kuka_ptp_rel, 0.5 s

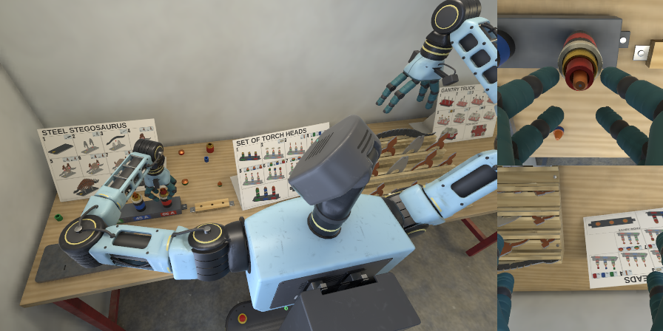R joints 7 139 24 86 144 -115 -72, 328 -341 532, 0 0 -100, 0 100 0, 112, tips 19 -66 131, 19 66 131, -19 66 131, -19 -66 131. L joints 68 77 -70 105 -95 90 -62, 439 383 135, 0 0 -100, 0 -100 0, 30, tips 19 23 131, 19 -23 131, -19 -21 131, -19 21 131. Torso joints 777. Base. Camera -176 232 922, 65 -18 -74, -21 -98 5

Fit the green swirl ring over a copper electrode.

R: PTP_REL {A1 0.06, A2 -0.03, A3 -0.02, A4 0.04, A5 -0.01, A6 -0.01, A7 0.01}
L: PTP_REL {A1 3.66, A2 0.04, A3 3.06, A4 0.31, A5 2.51, A6 6.21, A7 0.16}
